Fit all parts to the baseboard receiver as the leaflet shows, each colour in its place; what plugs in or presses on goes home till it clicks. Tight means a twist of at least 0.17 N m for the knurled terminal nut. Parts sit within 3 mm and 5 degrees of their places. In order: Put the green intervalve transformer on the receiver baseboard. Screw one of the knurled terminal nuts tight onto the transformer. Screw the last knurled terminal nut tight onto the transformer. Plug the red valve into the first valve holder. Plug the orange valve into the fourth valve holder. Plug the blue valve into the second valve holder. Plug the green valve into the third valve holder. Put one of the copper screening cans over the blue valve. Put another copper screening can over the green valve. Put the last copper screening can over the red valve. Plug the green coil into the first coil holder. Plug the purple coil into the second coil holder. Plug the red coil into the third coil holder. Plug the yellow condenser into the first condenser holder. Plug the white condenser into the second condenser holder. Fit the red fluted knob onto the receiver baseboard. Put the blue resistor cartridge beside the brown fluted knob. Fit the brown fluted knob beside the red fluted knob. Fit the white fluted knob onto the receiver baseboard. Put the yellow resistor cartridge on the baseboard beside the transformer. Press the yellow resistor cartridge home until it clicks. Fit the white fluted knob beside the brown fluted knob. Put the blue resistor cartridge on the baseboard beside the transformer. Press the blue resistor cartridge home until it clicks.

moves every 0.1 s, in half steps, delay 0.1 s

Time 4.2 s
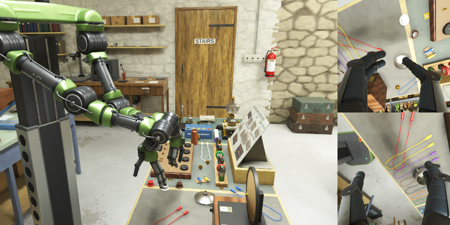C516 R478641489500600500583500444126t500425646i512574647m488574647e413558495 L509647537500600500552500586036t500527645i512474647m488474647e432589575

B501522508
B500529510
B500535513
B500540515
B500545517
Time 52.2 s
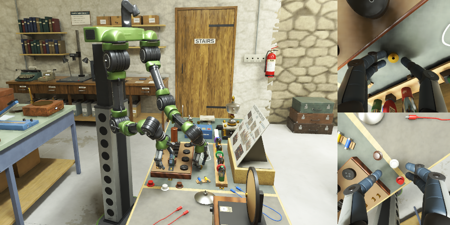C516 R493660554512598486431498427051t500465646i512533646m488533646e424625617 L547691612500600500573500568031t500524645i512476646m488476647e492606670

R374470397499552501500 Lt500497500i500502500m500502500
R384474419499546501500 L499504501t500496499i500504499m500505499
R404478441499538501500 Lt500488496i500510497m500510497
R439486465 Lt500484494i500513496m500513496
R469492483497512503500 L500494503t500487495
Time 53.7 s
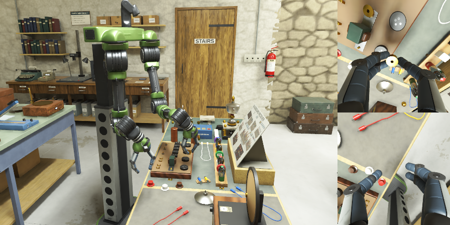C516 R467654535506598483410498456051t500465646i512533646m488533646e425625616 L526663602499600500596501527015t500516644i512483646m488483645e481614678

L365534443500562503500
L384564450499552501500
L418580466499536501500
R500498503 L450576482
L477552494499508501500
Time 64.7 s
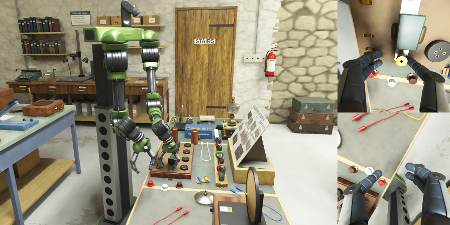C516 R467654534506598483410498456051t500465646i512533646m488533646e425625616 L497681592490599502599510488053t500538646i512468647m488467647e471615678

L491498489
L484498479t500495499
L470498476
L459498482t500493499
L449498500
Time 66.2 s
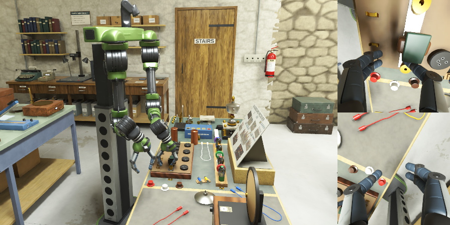C516 R467654535506598483410498456051t500465646i512533646m488533646e425625616 L495681596489599502599511488046t500531645i512468647m488467647e470617682

Lt500502500
hold
Lt500499500
Lt500498500
Lt500497500
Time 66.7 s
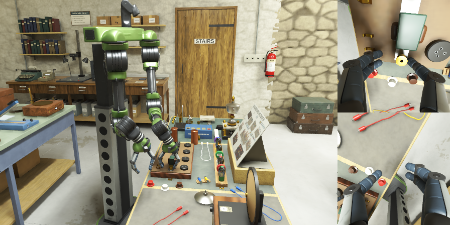C516 R467654534506598483410498456051t500465646i512533646m488533646e425625616 L497681591490599502599511488054t500538646i512468647m488467647e471615678

Lt500496499
L497498500t500495499
L493498490t500495499
L484498479t500494499
L470498476
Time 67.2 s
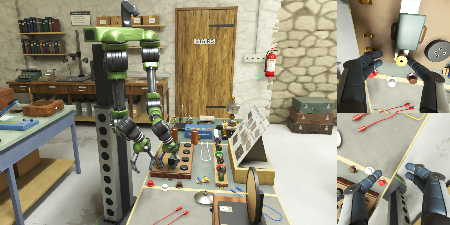C516 R468654534506598483410498456051t500465646i512533646m488533646e425625616 L497681591490599502599511488052t500537646i512468647m488467647e471615678

L457498480t500493499
L449498500
L449500523t500492499
L465500544t500493499
L489500557t500497500
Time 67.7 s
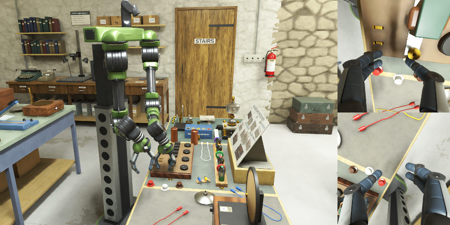C516 R467655534506598483410498456051t500465646i512533646m488533646e425625616 L491681588490599501599510487050t500534645i512468647m488467647e469614676

L516500552t500500501
L536498535t500503501
L544498513t500504501
L544498493t500505501
L534500474t500507501
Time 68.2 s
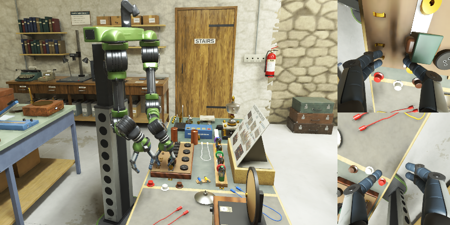C516 R467654535506598483410498456051t500465646i512533646m488533646e425625616 L492681597489599502599511488044t500529645i512468647m488467647e469618684

L525500466499500499500t500497501i500504500m500504500
L522500466497500492500t500488500i500512500m500512500
L521504476497498486500t500499500i500512500m500512500
L520504486497478483500t500501499i500512500m500512500
L517502494499454484500i500512500m500512500
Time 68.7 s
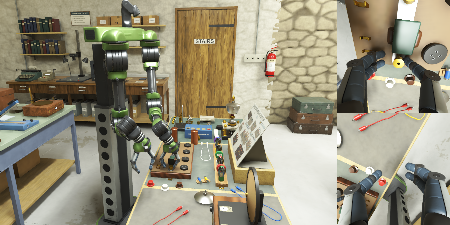C516 R468654535506598483410497456051t500465646i512533646m488533646e425625616 L498681593492600502599508489040t500530647i512474647m488473647e471615678

L511502500500428489500t500485496i500505498m500505498
L507500501500414494500t500470490i500512494m500512494
L503500503500408497500t500494500i500503500m500503500
L501496504501412499500t500502502i500498501m500499501
L500496503501428499500t500491498i500510497m500511497
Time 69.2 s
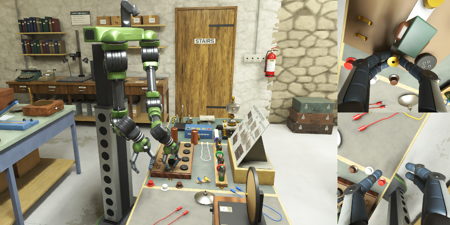C516 R467654535506598483410498456051t500465646i512533646m488533646e425625616 L501682591500600500596501528016t500518643i512486645m488485645e472610669

L500498503501448499500t500474487i500521490m500521490
Lt500467480i500527486m500528485
L500496503500486500500t500470482
L500496503t500470482i500527486m500529485
L500496503500504500500t500470483i500528486
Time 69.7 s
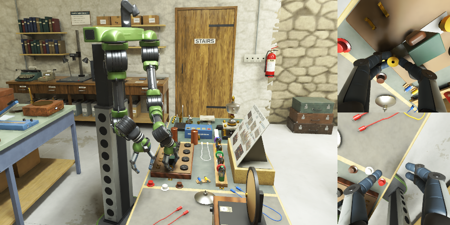C516 R467654534506598483410498456051t500465646i512533646m488533646e425625616 L501682591500600500576500565013t500517643i512487645m488485645e474606663

L500498503500526500500
L500498503500552500500
L501498501500578500500
L500498500500596500500
L500496500500604497500
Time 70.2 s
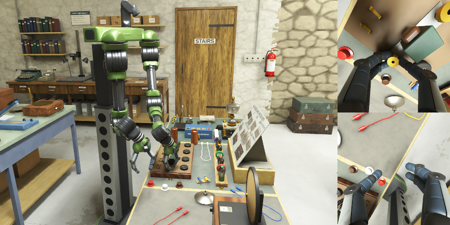C516 R467654534506598483410498456051t500465646i512533646m488533646e425625616 L501682591499600500588501547013t500516643i512487645m488485645e473609667

L499496501500608497500
L499498501499608499500
L499496501499602499500
L499496501499572499500
hold
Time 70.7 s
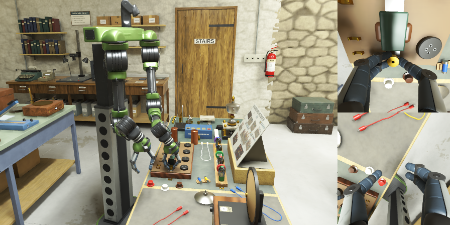C516 R468654535506598483410498456051t500465646i512533646m488533646e425625616 L501682591499600501598501481013t500517643i512487645m488486645e471616680

L499496501499514499500
hold
hold
hold
Lt500484493i500515494m500515494
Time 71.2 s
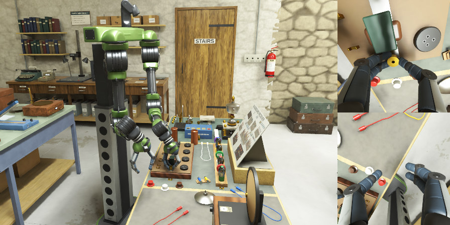C516 R467654534506598483410498456051t500465646i512533646m488533646e425625616 L501682591500600500591500458013t500517643i512487645m488486645e470617683

Lt500501500i500501500m500501500
L499496501499496499500t500501500i500499500m500499500
L500498503499488499500t500502500i500497500m500498500
L500500503500458500500t500502500m500498500
L500500503500426500500
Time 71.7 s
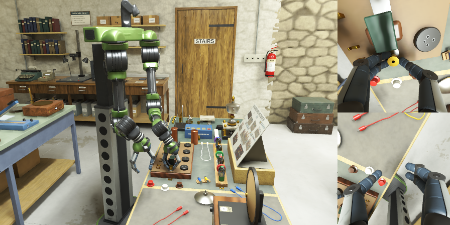C516 R467654535506598483410498456051t500465646i512533646m488533646e425625616 L501682591500600500591500459018t500519643i512485646m488484646e470617683

L500500503500394500500m500499499
L500498503500376500500t500500502i500498501m500503500
L500496503501370499500t500493502m500504501
L499496504501378499500m500503501
L499496504501408499500t500497500m500501500
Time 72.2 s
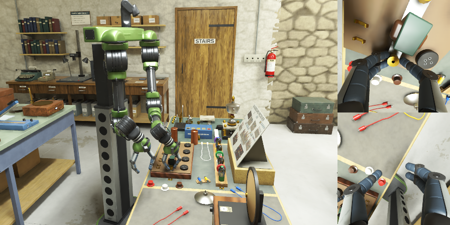C516 R467654534506598483410498456051t500465646i512533646m488533646e425625616 L501683591499600499598501518021t500521644i512483646m488483646e472611671

L499496504501442499500t500489494i500511496m500511495
Lt500476486i500522491m500522490
L499498504501492501500t500466478i500530485m500530484
L499498504500522500500i500528486m500528485
L497496503500550500500i500529486m500528485
